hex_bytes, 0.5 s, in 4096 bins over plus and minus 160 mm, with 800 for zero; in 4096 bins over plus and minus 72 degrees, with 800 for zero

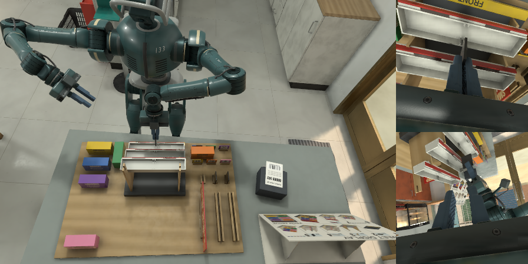R -341 761 606, 76 62 -21, 27 0 96, 22. L -100 912 559, 1 97 -26, 100 0 4, 3. Base. Camera 1086, 7 84 54, 100 -9 0

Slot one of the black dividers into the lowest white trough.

800800800800800800CD985F7FB96C800800800FFF800800800
